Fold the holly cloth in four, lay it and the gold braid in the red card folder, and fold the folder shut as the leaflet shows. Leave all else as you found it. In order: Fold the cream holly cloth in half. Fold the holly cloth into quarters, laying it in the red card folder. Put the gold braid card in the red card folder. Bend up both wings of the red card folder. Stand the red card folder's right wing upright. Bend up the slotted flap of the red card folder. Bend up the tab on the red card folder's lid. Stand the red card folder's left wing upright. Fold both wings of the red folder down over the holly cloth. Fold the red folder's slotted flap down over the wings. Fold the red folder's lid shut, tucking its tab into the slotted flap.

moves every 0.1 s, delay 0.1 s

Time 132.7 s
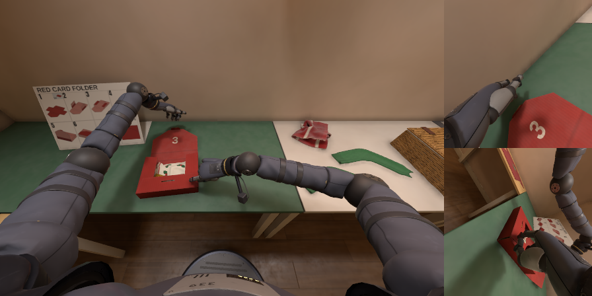C548 R486632329476589540403481485000t532578594i529610621m505541564r490537559l478538555e597592295 L440620397515597481468486406000t564404580i523419605m505415612r487421606l468431592e412581307

L499516505500492500500
L499525506500492500500
L499531507500494500500
Ri501492502 L499532506500496500500
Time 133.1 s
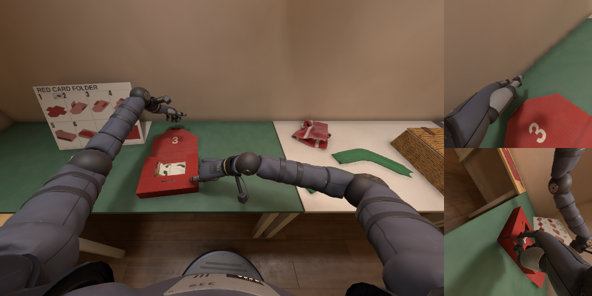C548 R486632329476589540403481485000t532578594i529610622m505541564r490537559l478538555e597592295 L439626399517597482476486404000t564404580i523420605m505416612r487422606l469432591e413584307

L500530503e506505500
L501525495
L502518488
L502509482
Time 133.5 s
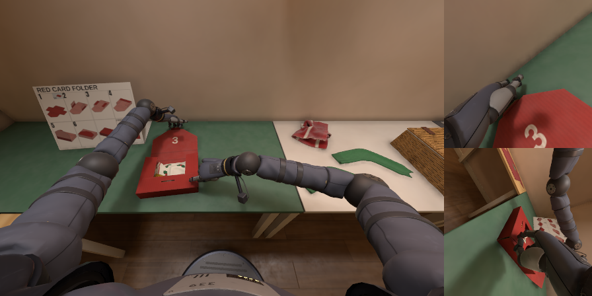C548 R486632329476589540403481485000t532578594i529610621m505541564r490537559l478538555e597592295 L439639400518597482480486403000t564404580i523420605m505416612r487422606l469432591e415587306

L502500480
L502487484
L501475490
L501469491
